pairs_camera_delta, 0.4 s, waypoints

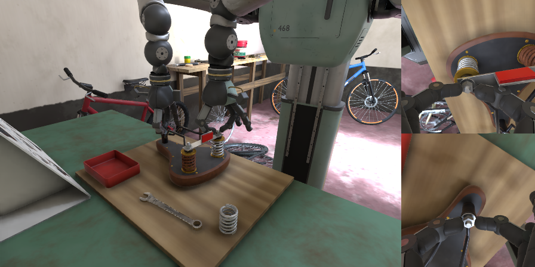R -116 -7 724, -1 92 40, 15 -39 91, 12, tips 0 -14 129, 23 83 142, 0 15 130, -23 85 142. L 47 -2 635, 0 91 41, -87 21 -46, 13, tips 0 17 128, 23 -92 137, 0 -14 130, -23 -91 138. Base. Camera 368, 0 -92 -40

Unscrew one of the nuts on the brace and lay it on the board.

R: position x=+0 y=+0 z=+0 rotation rx=+0.0 ry=+0.0 rz=+0.0 grip=+11 thumb thumb_x=+0 thumb_y=-7 thumb_z=+0 index index_x=+0 index_y=+15 index_z=-10 middle middle_x=+0 middle_y=+4 middle_z=+0 ring ring_x=+0 ring_y=+15 ring_z=-11 | L: position x=+0 y=+0 z=+0 rotation rx=+0.0 ry=+0.1 rz=+0.1 grip=+10 thumb thumb_x=+0 thumb_y=+4 thumb_z=+0 index index_x=+0 index_y=-10 index_z=-8 middle middle_x=+0 middle_y=-6 middle_z=+0 ring ring_x=+0 ring_y=-11 ring_z=-8 | base forward=+0 left=+0 turn_left=+0.0
